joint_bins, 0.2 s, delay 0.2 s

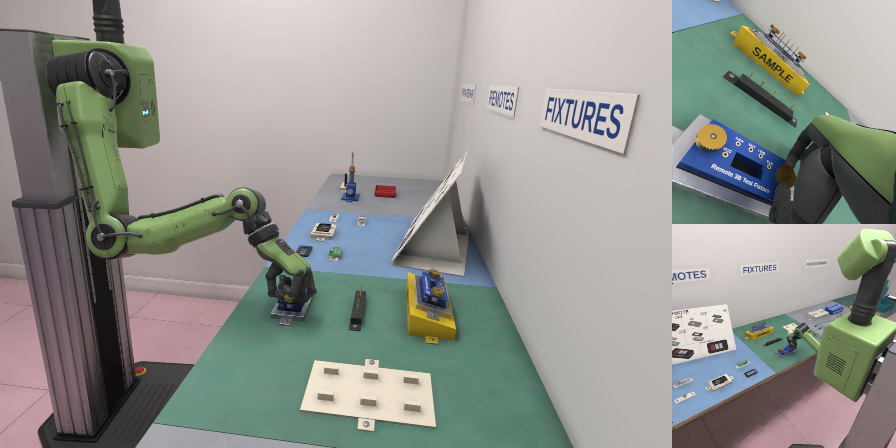R joints 11 18 101 -79 16, 530 -311 27, -5 -14 -99, 96 -29 -1, 8, tips 17 30 106, 18 62 107, 6 44 67, -10 40 59. Torso joints 710. Base. Camera 646 -1129 475, -3 95 -31, 100 4 4

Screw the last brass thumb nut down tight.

126 129 129 128 153 0 128 128 128 128 128 128 128 128 128 128 128 128 128 128 128 128
